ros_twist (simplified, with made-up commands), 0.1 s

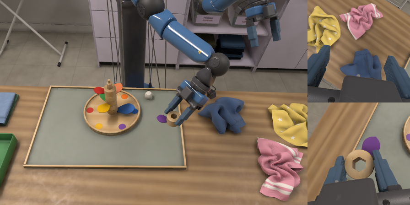R 689 -177 236, 12 -67 -73, -98 -17 0, 46. L 614 220 393, 68 0 -74, 0 -100 0, 94. Base. Camera 1117 -499 927, -56 31 -76, 43 90 6

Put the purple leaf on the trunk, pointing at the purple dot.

right_twist: {linear: {x: -0.002, y: -0.008, z: 0.048}, angular: {x: 0.00, y: 0.01, z: 0.17}}
right_gripper: {position: 0.037}
left_twist: {linear: {x: 0.000, y: 0.000, z: 0.000}, angular: {x: 0.00, y: 0.00, z: 0.00}}
left_gripper: {position: 0.094}
cmd_vel: {linear: {x: 0.000, y: 0.000}, angular: {z: 0.00}}
